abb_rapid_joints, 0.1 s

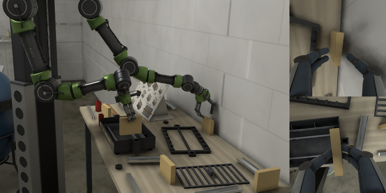R joints -37 8 97 41 -99 80, 414 128 185, 18 19 -97, 77 -64 2, 15, tips 0 -18 143, 12 14 145, -12 14 146. L joints 34 28 53 -27 -27 -148, 624 621 119, 20 22 -95, 64 71 30, 44, tips 0 31 145, 12 -30 146, -12 -30 146. Torso joints 794. Base. Camera 1299 -1154 728, -51 82 -26, 84 54 2
T_ROB_R: MoveAbsJ [-37.1,8.2,96.9,41.4,-98.5,79.7], vmax, fine, tool0;
T_ROB_R: g_MoveTo 15.4;
T_ROB_R: Set_thumb [0.0,-18.4,143.2];
T_ROB_R: Set_index [11.5,14.1,145.4];
T_ROB_R: Set_middle [-11.5,14.0,145.6];
T_ROB_L: MoveAbsJ [33.6,27.8,53.4,-26.8,-27.2,-147.9], vmax, fine, tool0;
T_ROB_L: g_MoveTo 43.7;
T_ROB_L: Set_thumb [0.0,30.7,145.2];
T_ROB_L: Set_index [11.5,-30.1,146.1];
T_ROB_L: Set_middle [-11.5,-30.1,146.1];
Set_torso [794.4];
Set_base [0.0,0.0,0.0];

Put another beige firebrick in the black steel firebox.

T_ROB_R: MoveAbsJ [-36.6,7.6,91.6,41.2,-94.2,75.0], vmax, fine, tool0;
T_ROB_R: g_MoveTo 0.4;
T_ROB_R: Set_thumb [0.0,9.3,129.4];
T_ROB_R: Set_index [11.5,-11.1,132.9];
T_ROB_R: Set_middle [-11.5,-13.0,131.6];
T_ROB_L: g_MoveTo 43.9;
T_ROB_L: Set_thumb [0.0,31.0,145.3];
T_ROB_L: Set_index [11.5,-30.4,146.2];
T_ROB_L: Set_middle [-11.5,-30.4,146.2];
